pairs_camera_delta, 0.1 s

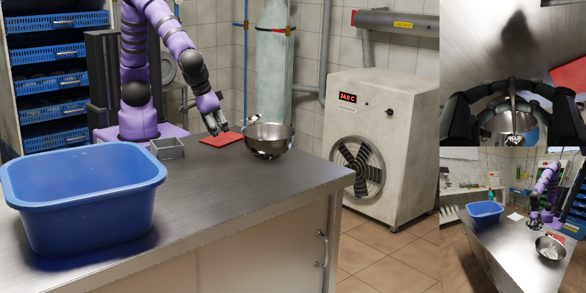R -1 -43 1629, 34 85 41, -28 -33 90, 6, tips 18 -12 130, 18 11 130, -18 10 131, -18 -10 131. Camera 619, -1 -94 -35

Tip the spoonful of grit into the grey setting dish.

position x=-15 y=+2 z=-5 rotation rx=+0.0 ry=-2.3 rz=-0.9 grip=-6 thumb thumb_x=+0 thumb_y=+8 thumb_z=-5 index index_x=-1 index_y=-12 index_z=-7 middle middle_x=-1 middle_y=-14 middle_z=-9 ring ring_x=-1 ring_y=+14 ring_z=-9
